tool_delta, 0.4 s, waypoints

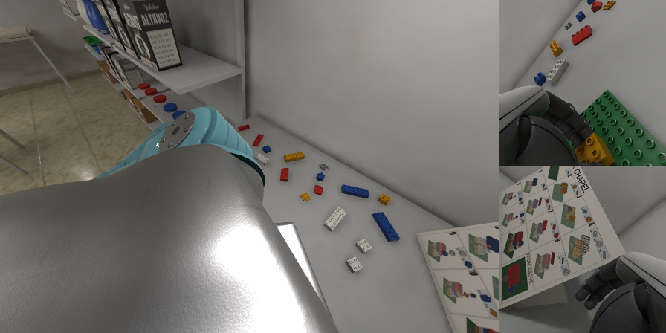R 449 345 -289, 0 100 0, 88 0 48, 51, tips 15 14 124, 21 80 125, 4 79 125. L -186 551 474, 0 100 -1, -96 0 -29, 26, tips 15 -27 124, 23 -67 125, 7 -67 125. Base. Head 78 49. Camera 583, 0 75 66, 100 0 0

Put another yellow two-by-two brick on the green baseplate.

R500500500500500500501t500499500i500500500m500500500 L499499501500500500485t503472490i498515495m499514495 B500500500
